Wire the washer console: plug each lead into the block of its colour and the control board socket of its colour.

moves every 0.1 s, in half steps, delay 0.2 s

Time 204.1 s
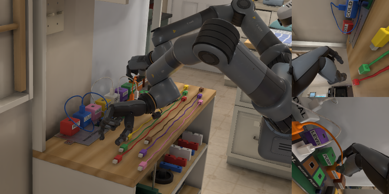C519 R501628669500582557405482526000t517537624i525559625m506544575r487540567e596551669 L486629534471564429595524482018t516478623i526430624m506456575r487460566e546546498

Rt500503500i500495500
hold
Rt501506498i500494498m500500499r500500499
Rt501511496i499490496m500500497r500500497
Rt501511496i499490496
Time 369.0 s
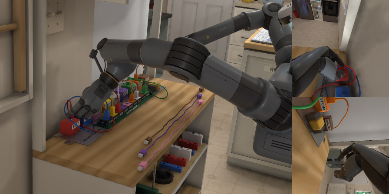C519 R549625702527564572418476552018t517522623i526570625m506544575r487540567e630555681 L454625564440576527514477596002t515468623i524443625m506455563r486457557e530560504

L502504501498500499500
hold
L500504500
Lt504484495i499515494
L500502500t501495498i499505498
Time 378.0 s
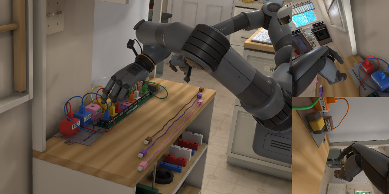C519 R549625702527564572418476552018t517522623i526570625m506544575r487540567e630555681 L485609558463593502548517586018t517477623i526430625m506456575r487460566e540550497

L546512508456534480500
L545516510456534480500
L545518510454534480500
L545520510454534480500
L544526509456534480500
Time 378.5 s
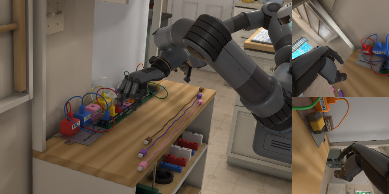C519 R549625702527564572418476552018t517522623i526570625m506544575r487540567e630555681 L500613559476592468579538549018t517477623i526430625m506456575r487460566e541544505

L543530511455534482500
L540534512455534482500e501488551
L538538511456534480500e512478562
L535542510460532482500e512484563
L528544510464530483500
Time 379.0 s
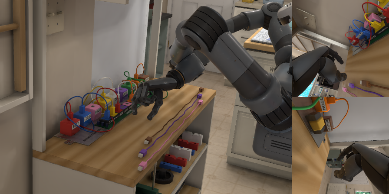C519 R549625702527564572418476552018t517522623i526570625m506544575r487540567e630555681 L511621561475576440594534504018t517477623i526430625m506456575r487460566e542541518

L519546507474520489500
L511542504486512493500
L506526502
hold
hold
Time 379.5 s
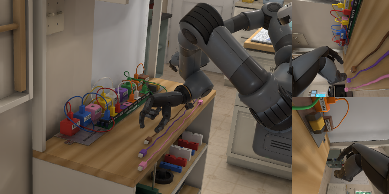C519 R549625702527564572418476552018t517522623i526570625m506544575r487540567e630555681 L516631562471564429596524482018t517477623i526430625m506456575r487460566e540543530

L500498500500500500500
R498500499 L499500497
R495500496500498500500 L499500496 B500500498
R491500495 L500500494500498500500 B500500493
R491498495500498500500 L501500492 B500500487
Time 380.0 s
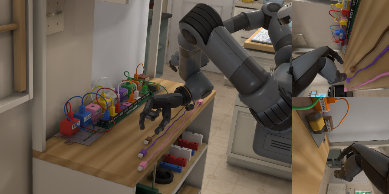C519 R548625702526564572418476551018t517522623i526570625m506544575r487540567e630555681 L516631562471564429595524482018t517477623i526430625m506456575r487460566e540543529

R491500495500498500500 L499500491500498500500 B500500483
R486500491500496500500 L500498487500496500500 B500500481
R479500486500496500500 L500498481500494500500 B500500480
R472498482500494500500 L500500477500494500500 B500500480
R469500481500494500500 L498500474500494500500 B500500482
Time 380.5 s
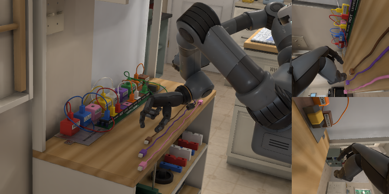C519 R553625705529564571419476554018t517522623i526570625m506544575r487540567e634554680 L516631566469564430595524480018t517477623i526430625m506456575r487460566e538543533

R471500481500494500500 L498500474500494500500 B500500486
R472500484500494500500 L498500476500494500500 B500500490
R474500484500494500500 L499500478500494500500
R477500486500494500500 L500500481
R482498490 L501500485500496500500
